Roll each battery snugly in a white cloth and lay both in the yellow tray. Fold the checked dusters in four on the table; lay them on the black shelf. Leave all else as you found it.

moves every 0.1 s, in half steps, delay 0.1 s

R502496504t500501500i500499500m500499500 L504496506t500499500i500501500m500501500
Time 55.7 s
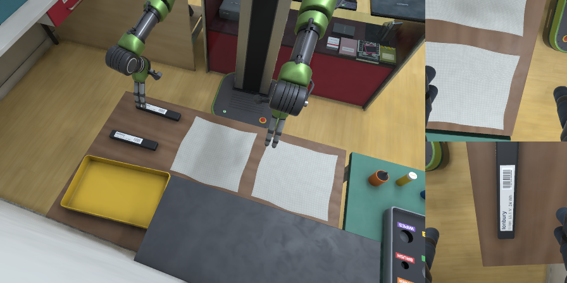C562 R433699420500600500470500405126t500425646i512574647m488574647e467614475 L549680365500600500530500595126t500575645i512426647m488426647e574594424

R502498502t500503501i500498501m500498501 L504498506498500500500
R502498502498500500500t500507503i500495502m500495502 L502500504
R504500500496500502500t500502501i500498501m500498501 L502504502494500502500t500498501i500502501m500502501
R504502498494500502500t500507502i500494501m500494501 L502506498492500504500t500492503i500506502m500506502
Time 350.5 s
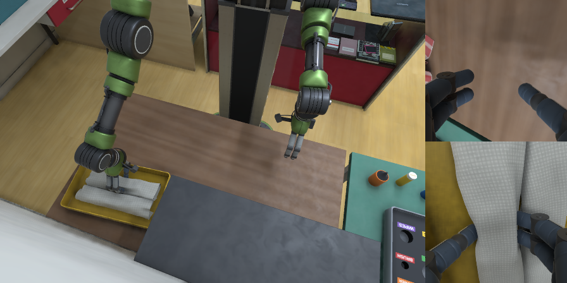C562 R414720330493596474476473407037t500473645i512527647m488527647e445609390 L565703353487590458527544586049t500534645i512467646m488467647e582620443

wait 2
R500498502498500498500t500517495
Rt500516495i500487496m500487496
R500498500500500498500t500515496m500488497
Rt500511497i500490498m500491498
R500496500t500503499i500498499m500498499
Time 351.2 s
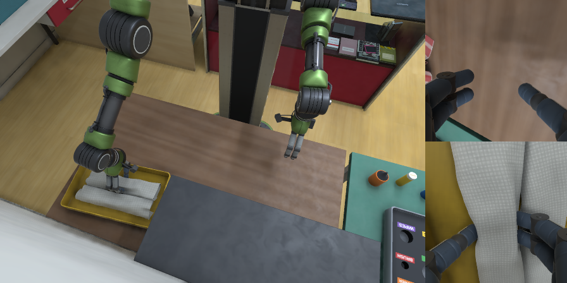C562 R414720330494596474476473407037t500473645i512527647m488527647e445609390 L566703353487590458527544586049t500534645i512467646m488467647e582620443

R500494500t500497500i500502500m500502500
Rt500496500i500503500m500503500
R500490500t500493500i500506500m500506500
R500486500t500495500i500504500m500504500
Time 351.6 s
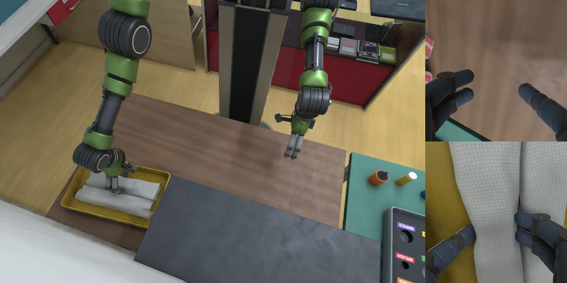C562 R414719330494596474476473407042t500470645i512529647m488529647e445608389 L565703353487590458527544586049t500534645i512467646m488467647e582620443

R502476502t500495500i500505500m500505500
R502464504
R502458506496500500500t500499500m500502500
R504456508494500502500
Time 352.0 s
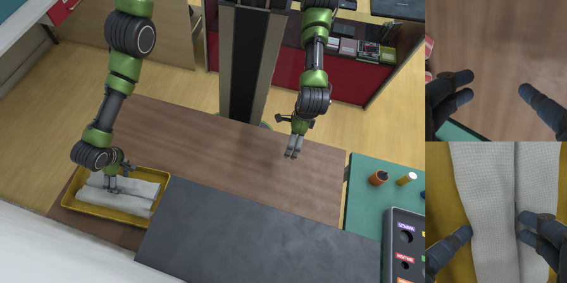C562 R414715330494596474476473407052t500465645i512534647m488534647e446611393 L565703353487590458527544586049t500534645i512467646m488467647e582620443

R504456510492500502500
R506456512492500502500i500500499
R508458514490500502500
R510462518490500502500i500499500m500499500
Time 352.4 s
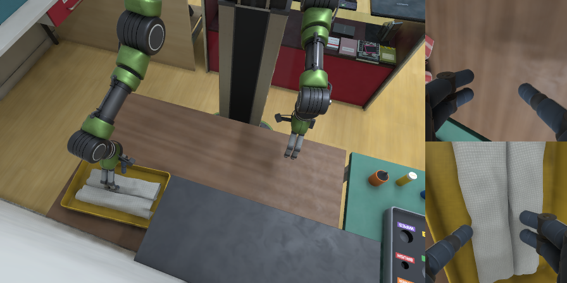C562 R414708331493595470476469408052t500465645i512534647m488534647e451617402 L566703353487590458527544586049t500534645i512467646m488467647e582620443

R514464520488500504500
R518466520486500504500
R522470520486502504500
R522474520486502502500t500501500i500499500m500499500
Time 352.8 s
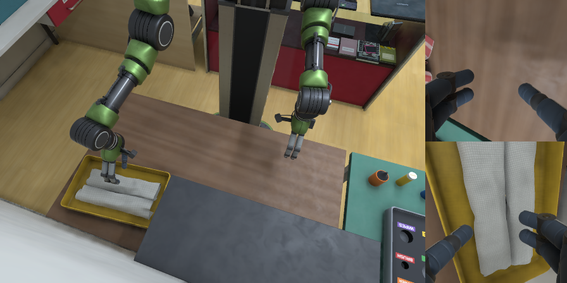C562 R417703334491593464477463410052t500465645i512533647m488533647e456622411 L565703353487590458527544586049t500534645i512467646m488467647e582620443

R520480518488500502500
R516484514490500502500
hold
hold
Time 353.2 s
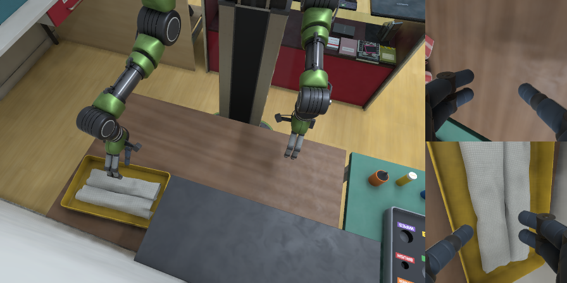C562 R420699336489590458477457413050t500466645i512533647m488533647e460624419 L566703353487590458527544586049t500534645i512467646m488467647e582620443

hold
hold
R508498502m500499500 L496498496t500499500i500501500m500501500
R518498504498500500500t500503500i500498500m500498500 L488498488i500500501
R534498505496500502500t500504499i500497499m500497499 L476500476498500502500t500496500i500503500m500503500
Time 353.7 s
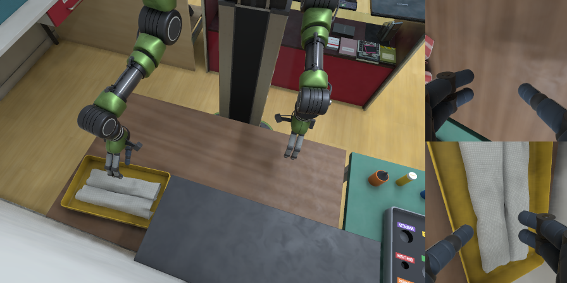C562 R420699336489590457477456413050t500466645i512533647m488533647e461625420 L565703352487590458527544586049t500534645i512467646m488467647e582620442

R546500505494502502500t500503500i500497500m500497500 L467500467496500502500i500503500m500503500
R558500503494502502500t500502500i500498500 L457500459494500502500t500496499i500504499m500503499
R564500501494502502500t500507499i500495499m500494499 L451500451494500502500t500490497i500508498m500508498
R570502499492502502500t500502500i500499500m500499500 L447500447494500502500t500499500i500501500m500501500
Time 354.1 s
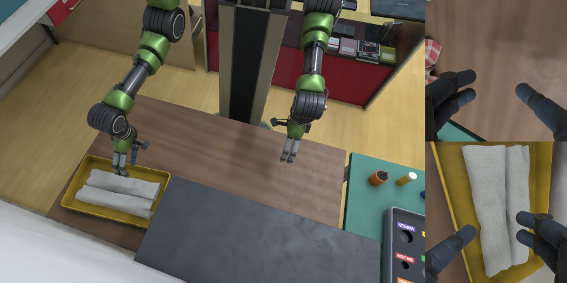C562 R426699337488589455477454415044t500469645i512530646m488530647e464626424 L561703348486589457527545585043t500530645i512470646m488470646e583622438

R570502497t500504499i500496499m500496499 L445500445494500502500t500494499i500504500m500505500
R570502495492500500500t500501501i500498501m500498501 L445500445494500502500t500500502i500501501m500501501
R570502493494500500500t500503501i500496501m500496501 L445500445494500504500t500498500i500502500m500502500
R570502491494502500500t500503501i500496501m500496501 L445500445t500492498i500507499m500507499
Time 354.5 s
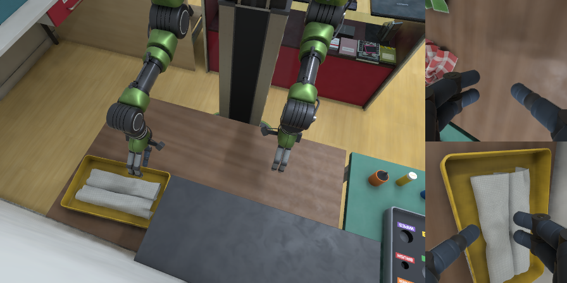C562 R438699336486587452477450416036t500473645i512527646m488526646e467627429 L552703338486587454527548583033t500525644i512474646m488475646e584624428

R570502487494502502500t500504500i500495500m500495500 L445500445494500502500t500496500i500504500m500504500
R568504485494502502500t500505500i500494500m500495500 L447500445494500502500t500497501i500504501m500504501
R568506483t500504499i500497499m500496499 L447502445t500499502i500503501m500503501
R566508479494500500500t500509497i500493498m500493498 L447504443496500502500t500500501i500501500m500501500
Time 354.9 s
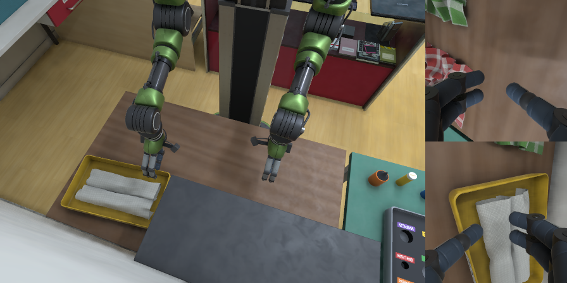C562 R449700333485585450476447418027t500477645i512522647m488521647e469627431 L543703329485586451526551582024t500520645i512479646m488479646e581626419

R566510477494500500500t500502500i500498500m500498500 L447506443494500502500t500495499i500505499m500504499
R564514475494502500500t500503499i500497499m500497499 L447506443t500497500i500504500m500503500
R566516473t500499502i500499501m500499501 L447508445494500502500t500496498i500503499m500503499
R563516471496502500500t500502501i500496500m500497500 L447508443t500490497i500507498m500508498
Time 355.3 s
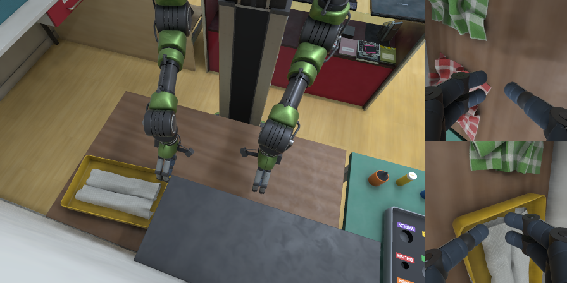C562 R460702329484583447476445420018t500482644i512518646m488517646e470627429 L534704319484584449525554581018t500517645i512482646m488482646e577627409

R563518469t500502501i500497501m500497501 L447510445496500502500t500497500i500504500m500504500
R557518471i500499500m500499500 L451510449496500502500t500499502
R551518471498500500500t500504498i500498499m500497499 L457510455496500502500t500502501i500499501m500499501
R542514477498502500500t500503500i500497500m500498500 L465508465t500493497i500505498m500505498
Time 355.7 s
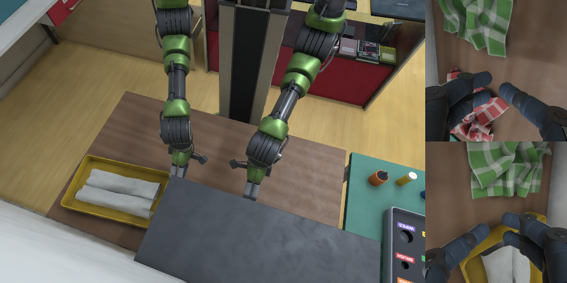C562 R470705324483583446476444421014t500484645i512515646m488514647e471626424 L525706310483583447525556579008t500513644i512487646m488487646e571627398

R532510481t500504499i500496499m500496499 L474504472t500499500i500501500m500501500
Rt500508497i500493498m500493498 Lt500495498i500504499m500504499
Rt500500501i500500501m500500501 Lt500493497i500506498m500506498
R504500500t500502500i500499500m500499500 Lt500501501i500499501m500499501
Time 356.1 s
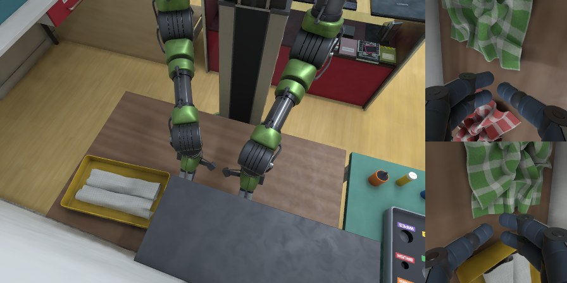C562 R475707320482582446475443422005t500489644i512511645m488511646e472625419 L520707305483582446524557579004t500510644i512489645m488489645e567626392

Rt500496502i500503501m500503501 Lt500506503
hold
hold
R498502500 L498502498
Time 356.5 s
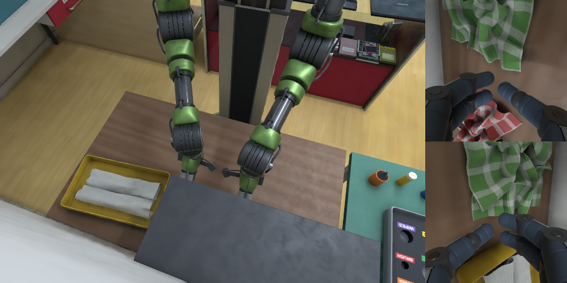C562 R476707320483582446475443422006t500488645i512511646m488511646e473625419 L520707304483582446524557579006t500512645i512489646m488489646e567626392

R494504500 L498506496498502500500
R490508498 L496510494
R488512496 L496514494
R486518494 L494518492
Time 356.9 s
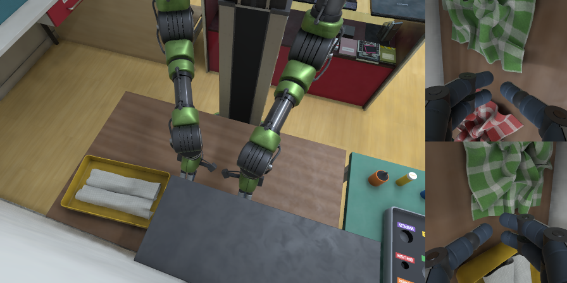C562 R475708320483582446475443422008t500487645i512512646m488512646e472625418 L520708304482582445525557578008t500513646i512488646m488488646e567626391

R486522492 L492520492
R488522490498498500500 L492522492
R490524492 L492524492
R492524492 L492524492
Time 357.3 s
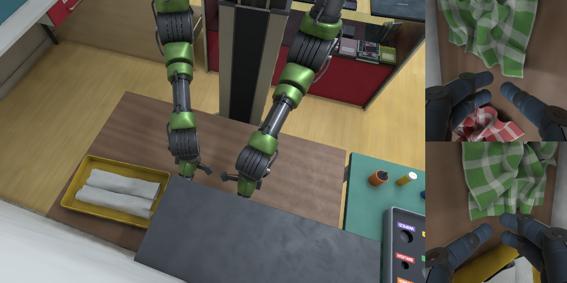C562 R473711318483582445475443422008t500487645i512512646m488512646e472624415 L518712302482582445525557578008t500513646i512488646m488488646e565625389

R496524492 L492524494
R498526492 L492526496
R502526494 L494528498
R504524494 L494524498
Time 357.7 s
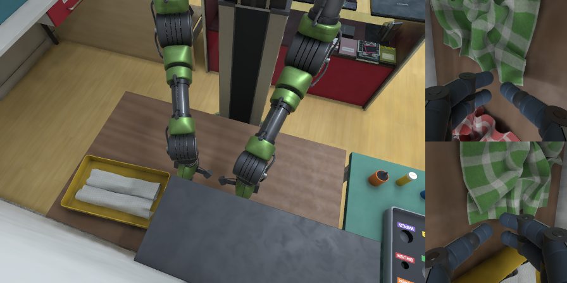C562 R472716317483582445476442422008t500487645i512512646m488512646e472623412 L517716301482582445525557578008t500513646i512488646m488488646e563624385

R506520494 L494520498
R506518496 L496516500
R506512498 L498512500
R504506500
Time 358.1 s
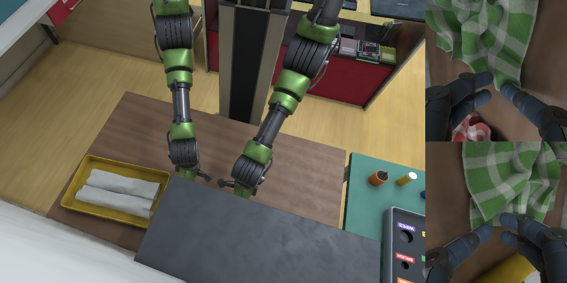C562 R473720315483582445476442422008t500487645i512512646m488512646e473622408 L516720300482582445525557578008t500513646i512488646m488488646e561623382

L500502502
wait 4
L500498504
hold
hold
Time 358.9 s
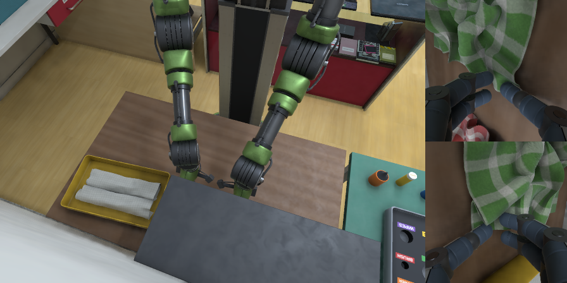C562 R473721315483582445476442422008t500487645i512512646m488512646e473621407 L516721300482582445525557578008t500513646i512488646m488488646e560622381

hold
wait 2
R500500502500502500500 L502500502498500500500
R500502502 L502500504
R500504504
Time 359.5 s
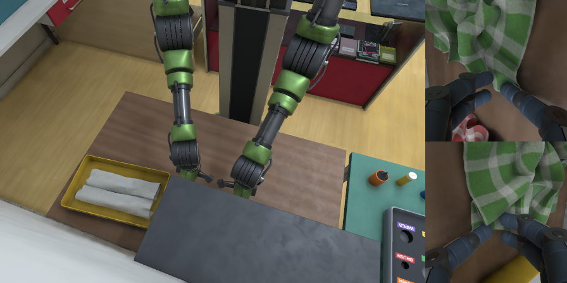C562 R473721315483582445475442422008t500487645i512512646m488512646e473621407 L516721300482582445525558578008t500513646i512488646m488488646e560623382

R500504504 L502500504
R500504504
R500504504
R500504508t500498501 L504500506
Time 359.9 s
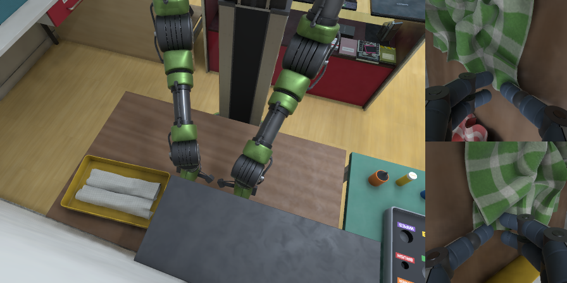C562 R473722315483582445475442422007t500489644i512512646m488512646e473621406 L516721301482581445525558577008t500513646i512488646m488488646e561623382

R500502514502500500500 L508500512
R498502522t500496502 L512500518
R499500528t500495502 L514500524
R499502534t500494502 L516500528502500500500
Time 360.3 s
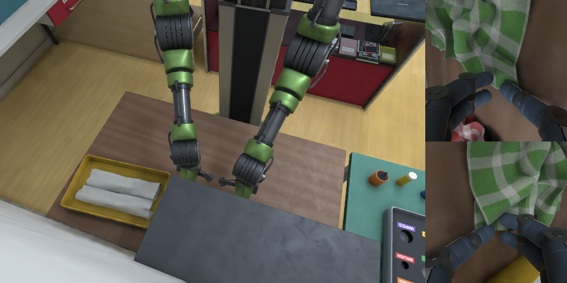C562 R473722317483582446475443422006t500490644i512512646m488512646e473622408 L518721302482581445525558578007t500513645i512488646m488488646e562623384

R501502538502500500500 L517500530
R501502542t500494502 L517500532
R501502544t500493503 L517500534502500498500
R499502546502500500500t500493503 L517500536
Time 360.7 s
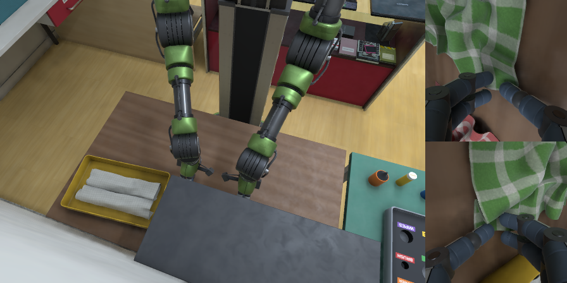C562 R473722323483582446475443421006t500489645i512512646m488512646e472623413 L520721307482582445525557578007t500512645i512488646m488488646e565625388

R499502546t500492503 L517500536
R499504548 L517500536502500500500
R499504548504500500500 L517500536
R499502546t500492502 L515500536504500500500t500502500
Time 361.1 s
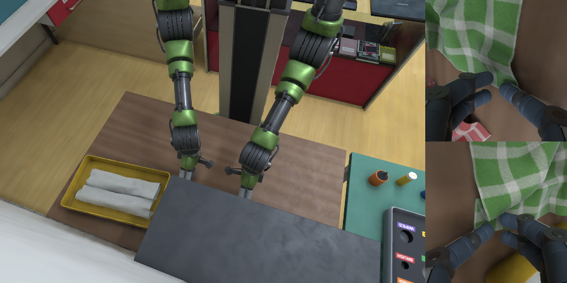C562 R473721329483583447475444421007t500489645i512512646m488512646e472625421 L523721312483583446525556579007t500512645i512488646m488488646e568626394

R499502544t500491502 L513500534t500502501
R497502542504500500500 L511500534504500498500t500503501
R497504542504500498500t500491503 L511500534
R497502542504500498500 L511500534504500498500
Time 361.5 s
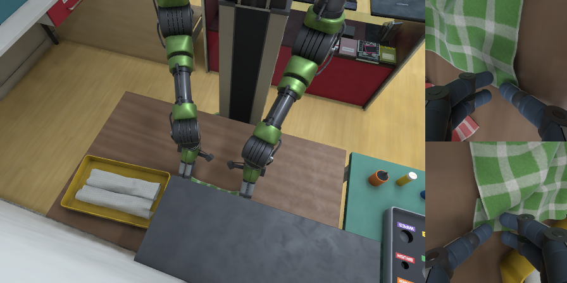C562 R473721336483584448475445420008t500487645i512512646m488512646e471626427 L525721318483584448526555580007t500512645i512488646m488488646e570627398

R497502542506500498500 L511500534504500498500t500503501
R495502542506500498500 L509500532506500498500
R495502540508500498500 L509500532506500498500
R495502540508500498500 L509500532506500498500
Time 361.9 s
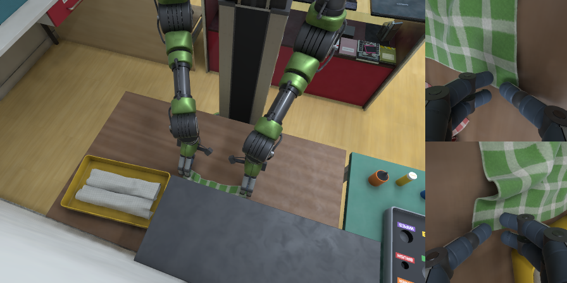C562 R472721342484585450474448419009t500486646i512512646m488512646e471627432 L527721323484585450526552581007t500512645i512488646m488488646e572627402

R495502540508500498500t500493502 L509500532508500498500t500504501
R495502540508500498500 L509498532508500498500
R495500540510500498500t500494502 L507498532508500498500
R495500540510500498500 L507498532508500498500t500503501
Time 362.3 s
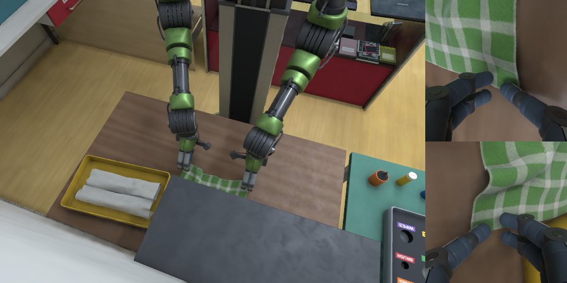C562 R472721348485587454473452417010t500485646i512512646m488512646e471627437 L528721328485587454527548583008t500513645i512488646m488488646e574627404

R495500540510500498500 L505498532510500498500
R495500536508500498500t500496501 L505498530510500498500t500503501
R495500534508500498500 L504498526508500498500t500502501
R496500526506500498500t500497500 L502498522506500498500
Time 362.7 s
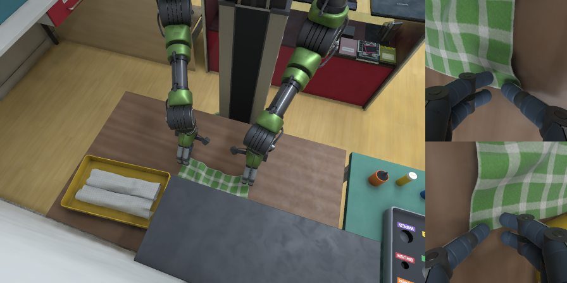C562 R471721353487590458473456414011t500484647i512512646m488512646e470627440 L529721333487590458528544586009t500515646i512488646m488488646e575627406

R496500520506500498500t500498500 L502498516504500498500t500501501
Rt500499500 L500498510
Rt500500501 Lt500500501
Rt500501500
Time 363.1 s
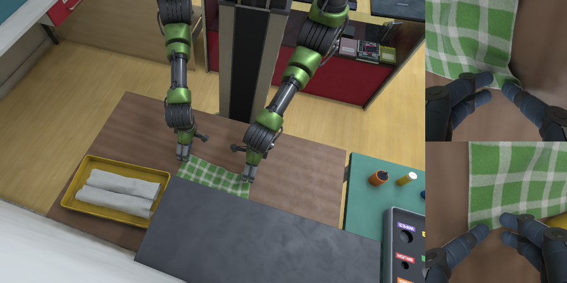C562 R470721356488591461472459413012t500484646i512512646m488512646e470627442 L529721336488591460528542587010t500515646i512488646m488488646e576627407

Rt500501500 L500500502t500499500
Rt500501500
hold
R500500504t500502499 L502500504502500500500
R502500508502500500500 L506500506t500499499
R504502516506500500500 L510500512506500498500
R504504524508502498500 L516502518508500498500
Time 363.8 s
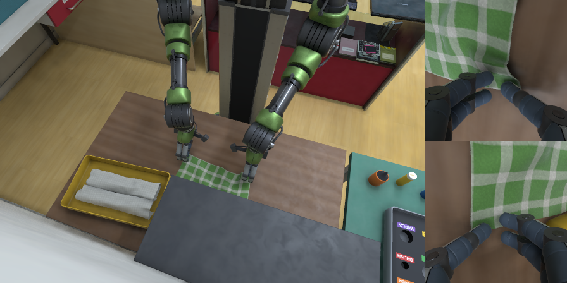C562 R470721357488591461472460413009t500486646i512512646m488512646e470627442 L529721336488591461528541587008t500513646i512488646m488488646e576627407

R507506532510502498500 L520502524510500496500
R507506536512502496500 L525504530512500496500
R509506540514500496500 L527502534514500496500
R507506544514500496500 L527500536516502496500
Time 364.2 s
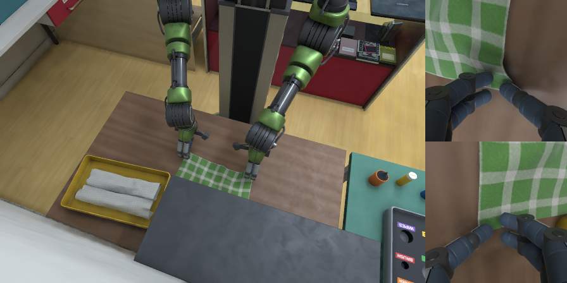C562 R471722361489593466471464411007t500488645i512512646m488512646e470627443 L532722339489593466529536589007t500513645i512488646m488488646e577627408

R509502544514500496500 L525498538516502496500t500501500
R509500544514502496500t500496502 L523498538516502496500
R509498542514502496500 L521498538514500496500
R509498542514502496500t500495502 L519498538514500496500
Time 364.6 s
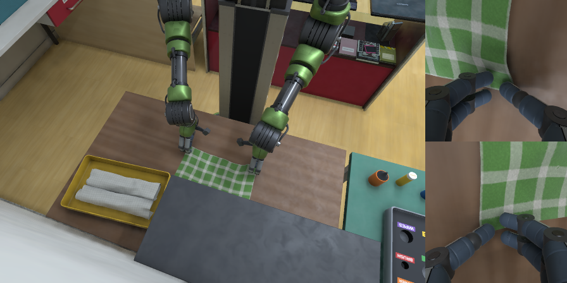C562 R473722368491596474470472409006t500490644i512512646m488512646e470627445 L537722345491596474530527591007t500513645i512488646m488488646e578627410

R509498544516502496500t500495502 L517498540514500494500
R509496544516502494500 L515498540516502494500
R509496542516502494500 L513500542516502494500
R509496542516502494500t500497501 L513502542516502496500
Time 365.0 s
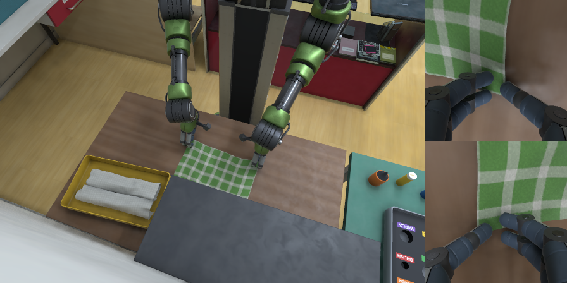C562 R474722375493598482468481407009t500487646i512512646m488512646e470627447 L539722351494598482531519593008t500513645i512488646m488488646e579627411

R509494540516500494500 L513504544516502496500
R511494540516500494500t500501499 L513504544516502494500
R511498542516502496500t500502499 L511498540516502494500
R511502544516502496500t500503499 L511492538516500494500
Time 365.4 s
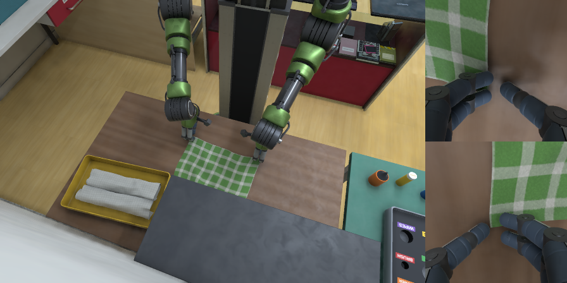C562 R476721381497600491467490406011t500484647i512512646m488512646e470627448 L542722358497600491533509594008t500513645i512488646m488488646e579627412

R511504544514502496500 L509490538514500496500
R513504544512500496500 L511492540512500496500
R513504544510500496500 L511494542510502496500
R513504546508500496500 L513498544508502498500
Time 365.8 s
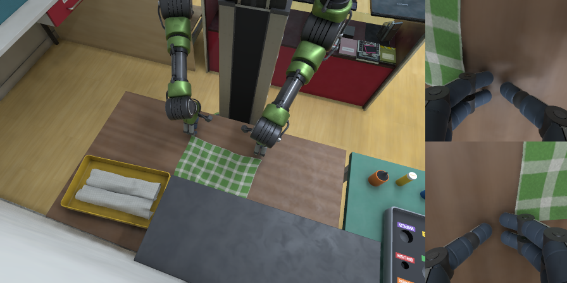C562 R477722388499600499466499406009t500487646i512512646m488512646e470627450 L543721365500600499533501594008t500513645i512488646m488488646e580627413

R513504546506502498500 L513500544506500498500
R513504546506500498500 L513502544506500498500
R511504546 L513504544
R511504546 L513504546
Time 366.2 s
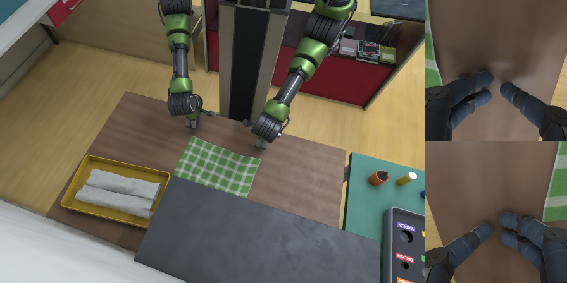C562 R480722396501600503466503406008t500487646i512512646m488512646e470626453 L545721372501600503534496594008t500513645i512488646m488488646e582627416

R511504546502500500500 L511504546502500500500
R513504544 L513502546
R513500542502500498500i500500501 L513502546502500500500
R511494540502500498500m500500501 L513504546
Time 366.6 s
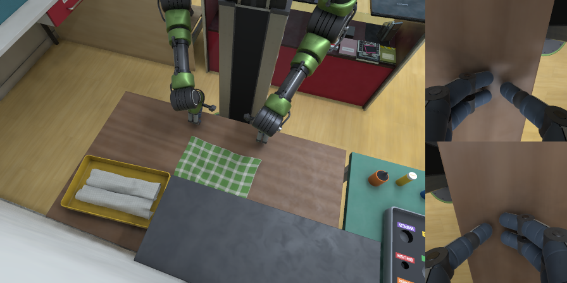C562 R481723403501600504466504406008t500487646i512512646m488512646e469625459 L547722379502600505534495594008t500513645i512488646m488488646e586626420

R509490538 L511504544
R509488534 L511502538
R506490528 L509500532
R506496522 L506500526
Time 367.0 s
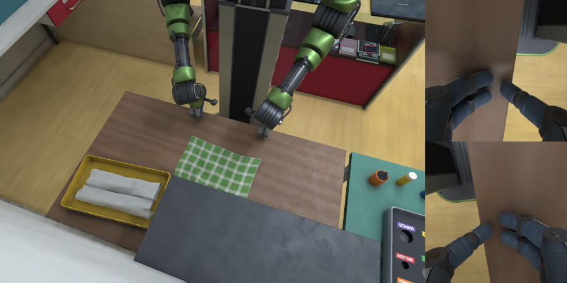C562 R483722409502600505466506406009t500487646i512512647m488512647e468624464 L549722386502600506534494594008t500513645i512488646m488488646e590625424

R504500516 L504500518
L502500510
hold
hold
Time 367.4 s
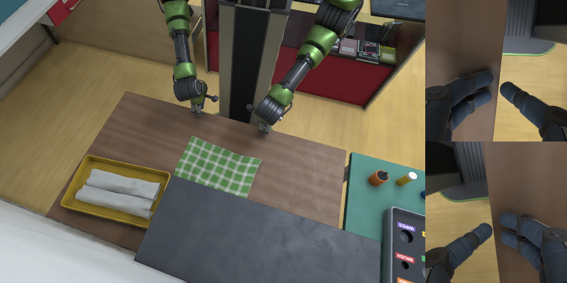C562 R484721412502600505466506406008t500487646i512512647m488512647e467623466 L550722389502600506534494594008t500513645i512488646m488488646e592624425

hold
R500496498t500499500m500501500 L500496496t500501500i500499500m500499500
R500494494500502500500t500497500i500502500m500503500 L498492492t500503500i500497500m500497500
R498488486 L496486484500502500500
R498486480t500497500i500503500m500503500 L492482478t500504500i500495500m500495500
